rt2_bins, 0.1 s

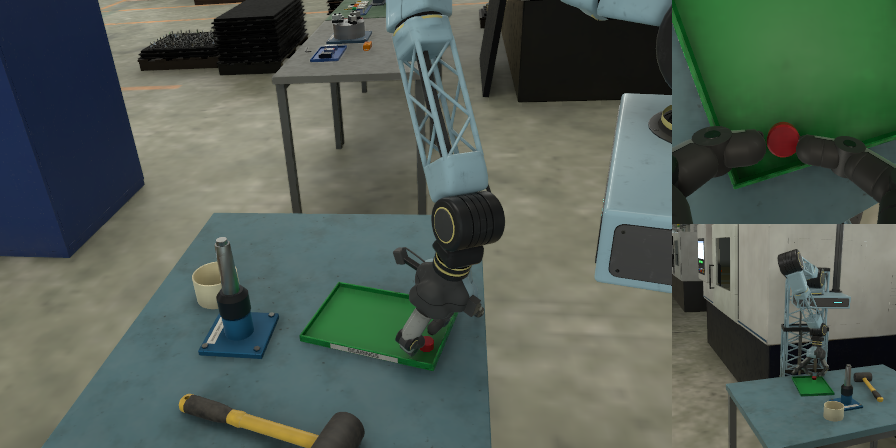R 436 -53 875, 28 -11 -95, -34 -94 0, 22, tips 0 -26 156, 30 121 160, 0 19 157, -30 121 160. Camera 170 774 1591, 40 -78 -48, -91 -41 -9

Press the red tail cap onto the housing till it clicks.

0 128 128 126 128 128 128 203 128 128 128 128 128 128 128 128 128 128 128 128
